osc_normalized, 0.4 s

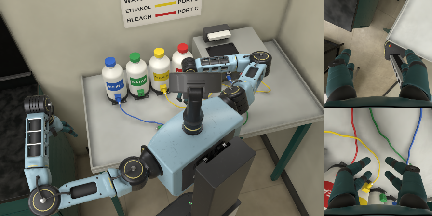R 365 -260 123, 4 1 -100, -37 93 0, 31, tips 18 -24 131, 19 24 131, -19 24 131, -19 -23 131. L 409 365 316, 0 0 -100, 0 -100 0, 112, tips 19 66 131, 19 -66 131, -19 -66 131, -19 66 131. Base. Camera -352 414 1325, 49 -36 -79, -62 -78 -4

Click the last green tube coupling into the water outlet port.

[0.059, 0.711, -0.049, -0.030, 0.022, 0.648, 0.44, 0.000, 0.000, 0.000, 0.000, 0.000, 0.000, 0.000, 0.000, 0.000, 0.000, 0.000, 0.000, 0.001, 0.002, -0.001, 0.000, 0.000, 0.000, -1.00, 0.000, 0.000, 0.000, 0.000, 0.000, 0.000, 0.000, 0.000, 0.000, 0.000, 0.000, 0.000, 0.000, 0.000, 0.000]
